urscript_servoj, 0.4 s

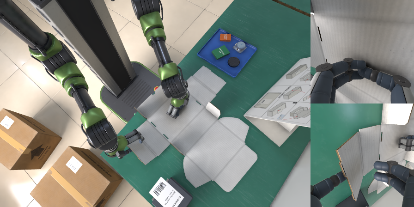R joints 15 -10 104 -10 -81 -92, 449 -270 68, 30 44 -85, 7 87 48, 44, tips 0 -31 130, 12 29 131, -12 29 131. L joints -32 10 71 -17 -82 -54, 486 -47 0, 14 -43 -89, 8 90 -42, 0, tips 0 2 124, 12 -2 125, -12 -1 128. Torso joints 688. Base. Camera 627 -229 846, -29 18 -94, 76 64 -11
servoj([0.2698, -0.1674, 1.8129, -0.1709, -1.4057, -1.6005]) # right
rq_move(167) # right
set_thumb([0.000, -0.031, 0.130]) # right
set_index([0.012, 0.029, 0.131]) # right
set_middle([-0.012, 0.029, 0.131]) # right
servoj([-0.5667, 0.1816, 1.2396, -0.3023, -1.4324, -0.9505]) # left
rq_move(255) # left
set_thumb([0.000, 0.002, 0.124]) # left
set_index([0.012, -0.002, 0.125]) # left
set_middle([-0.012, -0.001, 0.128]) # left
set_torso([0.688])
set_base([0.000, 0.000, 0.0000])

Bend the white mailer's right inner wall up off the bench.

servoj([0.2683, -0.1646, 1.8354, 0.0563, -1.4786, -1.5820]) # right
rq_move(168) # right
set_index([0.012, 0.030, 0.131]) # right
set_middle([-0.012, 0.030, 0.131]) # right
servoj([-0.5666, 0.1812, 1.2193, -0.3023, -1.4120, -0.9449]) # left
set_thumb([0.000, -0.006, 0.118]) # left
set_index([0.012, 0.004, 0.125]) # left
set_middle([-0.012, 0.005, 0.124]) # left
set_base([0.000, 0.000, -0.0004])
